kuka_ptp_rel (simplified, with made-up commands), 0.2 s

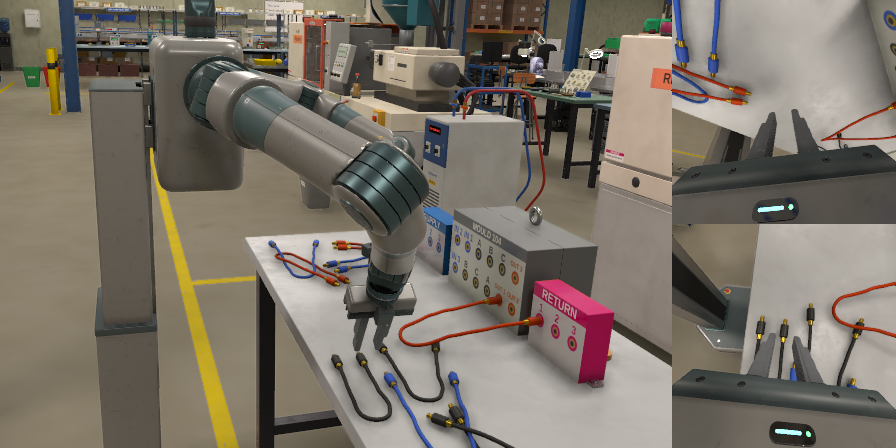R joints 69 71 -119 127 -113 31 -30, 352 -261 916, 3 50 -87, 100 -6 0, 32. L joints 77 43 -100 91 -71 66 -86, 550 179 981, -28 -38 -88, 80 -60 0, 29. Torso joints 894. Base. Camera -98 -1466 1544, 28 92 -28, 96 -29 3

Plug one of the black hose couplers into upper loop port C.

R: PTP_REL {A1 -1.63, A2 -3.08, A3 -0.38, A4 -1.26, A5 -4.35, A6 -1.14, A7 4.55}
L: PTP_REL {A1 0.00, A2 -0.02, A3 0.01, A4 -0.06, A5 0.03, A6 0.03, A7 -0.03}
